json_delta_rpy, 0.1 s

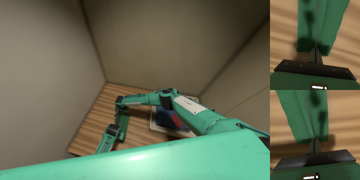R 547 36 17, 1 0 -100, 33 95 0, 2. L 338 94 16, 0 0 -100, -32 -95 0, 2. Base. Head -9 52. Camera 129 -11 881, 61 -9 -79, -15 -99 0

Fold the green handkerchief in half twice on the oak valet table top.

{"right": {"position": {"x": 0.0, "y": 0.0, "z": -1.0}, "grip": 0.03}, "left": {"position": {"x": 0.0, "y": 0.2, "z": -0.9}, "grip": 0.03}}
